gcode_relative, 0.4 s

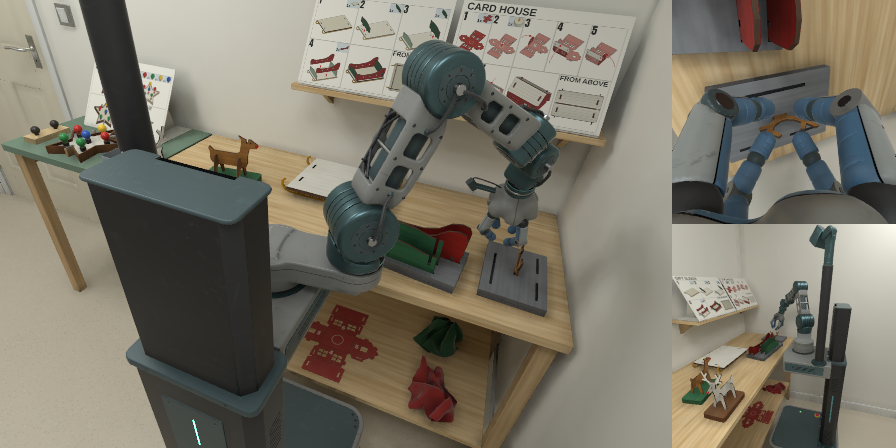R 410 -438 953, 37 -5 -93, 56 -79 26, 33, tips 0 -26 158, 26 0 157, 0 26 158, -27 0 158. Base. Camera -475 -316 1487, 78 27 -57, 37 -93 6

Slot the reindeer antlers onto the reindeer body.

G91 G1 X-10.9 Y-59.1 Z-4.9 A0.0 B-1.3 C4.2 S33.4
